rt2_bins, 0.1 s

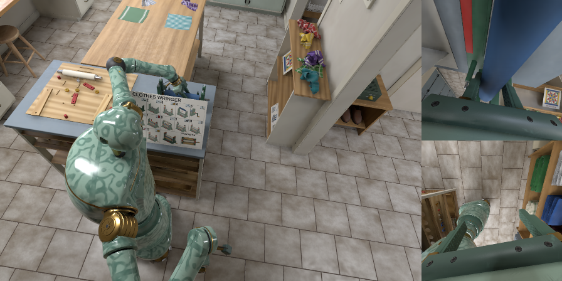R 341 -331 273, 1 0 -100, 0 -100 0, 110. L 351 596 98, 52 -13 -84, 24 97 0, 41. Base. Camera 288 -448 1219, 13 53 -84, 99 -11 9

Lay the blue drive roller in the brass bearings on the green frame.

0 128 128 128 128 128 128 0 128 128 128 128 128 128 182 128 128 128
